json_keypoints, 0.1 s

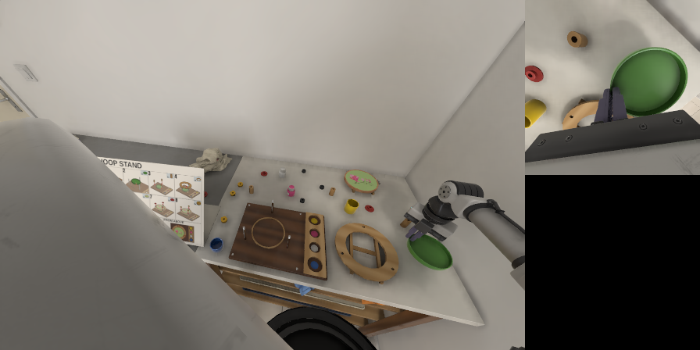R 802 -179 71, 0 -1 -100, -31 -95 1, 4. Base. Camera 236 51 649, 58 45 -68, 61 -79 0
{"arm": {"points": [801.8, -178.3, 190.6, 805.6, -168.2, 70.5, 798.0, -190.8, 70.7]}, "base": [0.0, 0.0, 0.000]}

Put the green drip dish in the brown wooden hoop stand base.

{"arm": {"points": [778.6, -133.6, 217.0, 781.5, -125.2, 96.9, 775.2, -144.1, 97.1]}, "base": [-0.2, 0.0, 0.000]}
